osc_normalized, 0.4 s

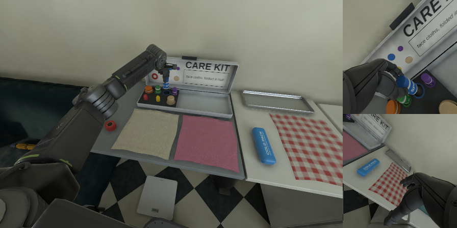R 351 -442 220, 0 0 -100, 100 0 0, 81, tips 13 -10 103, 18 89 104, 3 90 105, -11 90 102, -24 88 86. L 741 228 119, 6 0 -100, -99 -10 -6, 25, tips 13 -21 104, 20 -59 105, 5 -59 105, -8 -35 47, -18 -35 42. Base. Head 16 46. Camera 131 20 512, 67 19 -72, 28 -96 0

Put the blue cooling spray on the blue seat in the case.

[-0.002, 0.002, 0.001, 0.000, 0.000, 0.000, -1.00, 0.000, 0.000, 0.000, 0.000, 0.000, 0.000, 0.000, 0.000, 0.000, 0.000, 0.000, 0.000, 0.000, 0.000, 0.000, -0.003, 0.002, -0.099, 0.000, 0.000, 0.000, 0.75, 0.000, 0.000, 0.000, 0.000, 0.000, 0.000, 0.000, 0.000, 0.000, 0.000, 0.000, 0.000, 0.000, 0.000, 0.000, 0.000, 0.000, 0.000, 0.000, 0.000]
